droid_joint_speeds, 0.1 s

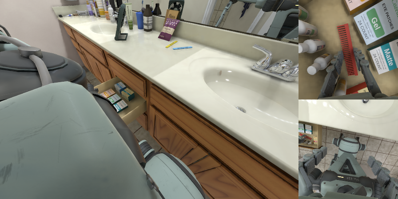R joints 145 15 -91 94 -36 98 -98, 329 46 1092, 0 0 -100, 0 -100 0, 116. L joints 70 108 -134 103 53 -27 99, 148 625 469, 5 20 -98, 97 -23 0, 32. Torso joints 232. Head 48 49. Camera 120 58 1090, 44 49 -75, 75 -66 0

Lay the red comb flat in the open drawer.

[-0.01, -0.02, -0.01, 0.00, -0.01, -0.01, 0.00, 0.00, -0.01, -0.09, -0.06, -0.07, -0.02, 0.07, 0.08, 0.59, 0.006, 0.00, 0.00]
